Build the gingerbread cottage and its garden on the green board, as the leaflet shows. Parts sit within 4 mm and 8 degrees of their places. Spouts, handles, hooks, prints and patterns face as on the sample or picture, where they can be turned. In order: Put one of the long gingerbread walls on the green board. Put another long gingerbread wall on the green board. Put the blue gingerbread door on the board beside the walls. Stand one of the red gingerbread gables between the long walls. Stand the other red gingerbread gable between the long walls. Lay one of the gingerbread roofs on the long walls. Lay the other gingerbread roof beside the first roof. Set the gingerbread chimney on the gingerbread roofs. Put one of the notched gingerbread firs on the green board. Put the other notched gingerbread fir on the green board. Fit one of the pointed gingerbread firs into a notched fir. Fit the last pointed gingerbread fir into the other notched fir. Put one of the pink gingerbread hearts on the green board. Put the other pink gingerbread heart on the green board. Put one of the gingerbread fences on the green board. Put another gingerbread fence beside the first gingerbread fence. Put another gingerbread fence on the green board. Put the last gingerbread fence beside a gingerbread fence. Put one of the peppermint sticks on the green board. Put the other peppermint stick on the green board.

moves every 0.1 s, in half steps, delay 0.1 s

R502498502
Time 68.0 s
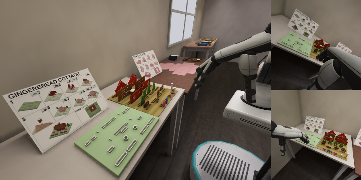C527 R574554345500600500431500572136t521485675i530648677m506649678r482650673l460647646e673473397

hold
Ri501500500m501500500r500485502l500497502
Ri503500500m502500500r501441491l502469509
Ri503500500m503500500r502417458l509424494
Rr503432425l510415454
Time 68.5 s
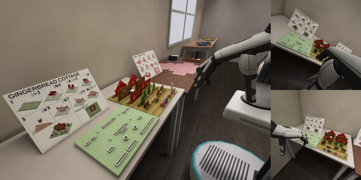C527 R574554345500600500431500572136t521485675i533648677m508649678r483586659l464606654e673473397

Rr502471436l506448436
Rr501495468l501487452
Rl500502483
Ri501498501r501500497l501502492
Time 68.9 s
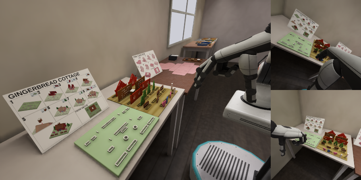C527 R574554345500600500431500573136t521484675i533648677m509649678r485557596l469554590e673473397

Rt500506501i501491501m500494500
R502496502t500511502i500486501m500488500
Rt500511501i500489500m500488500
Rt500512500i500490500m500488500
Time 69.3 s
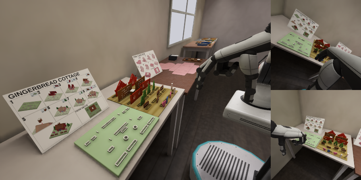C527 R574553345500600500431500572120t521495677i533634678m509638678r486557594l470556585e673473397

Rt500510500i500489500m500488500
Rt500511500i500489500m500488500
Rt500511500i500490500m500488500
Rt500510500i500489500m500488500
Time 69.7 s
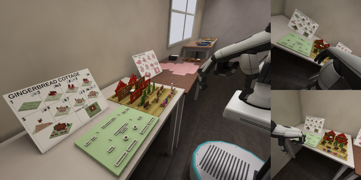C527 R574553345500600500431500572092t522509677i534621678m509623678r486557594l470556585e673473397

Rt500510500i500489500m500488500
R502498502t500510500i500489500m500488500
Rt500510500i500488500m500488500
Rt500510500i500487500m500488500
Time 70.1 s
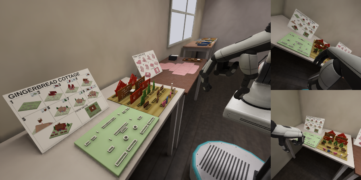C527 R574553345500600500431500572064t522521677i534606678m509607678r486557594l470556585e673473397

R502498502t500510500i500487500m500488500
Rt500510500i500487500m500488500
Rt500511500i500493500m500489500
Rt500511500i500495500m500495500
